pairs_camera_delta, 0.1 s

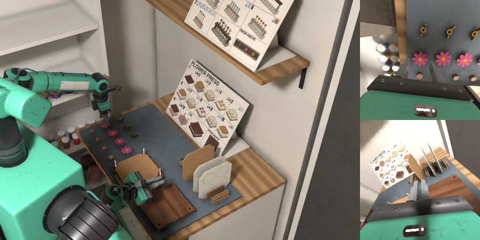R -77 228 1634, 75 -19 63, 50 79 -35, 8. L -354 -3 2042, 0 77 64, 45 57 -69, 55. Base. Camera 1366, 0 -77 -64

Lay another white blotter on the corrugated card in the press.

R: position x=+47 y=+6 z=+4 rotation rx=-9.3 ry=+4.1 rz=-5.7 grip=+1 | L: position x=+0 y=+0 z=+0 | base forward=+0 left=+0 turn_left=+0.0
